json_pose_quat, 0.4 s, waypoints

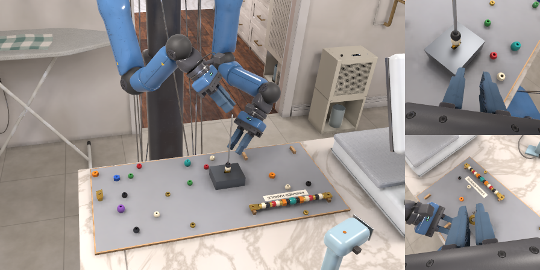R 500 83 293, 38 60 -70, 85 -53 0, 14. L 434 144 80, 35 -61 -71, -87 -50 0, 27. Base. Camera 1511 -282 921, -79 23 -57, 25 97 3
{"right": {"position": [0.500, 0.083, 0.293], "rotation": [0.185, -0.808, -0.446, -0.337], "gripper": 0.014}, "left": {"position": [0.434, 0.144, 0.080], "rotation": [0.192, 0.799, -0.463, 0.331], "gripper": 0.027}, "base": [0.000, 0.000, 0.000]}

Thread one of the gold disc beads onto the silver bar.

{"right": {"position": [0.510, 0.096, 0.175], "gripper": 0.010}}
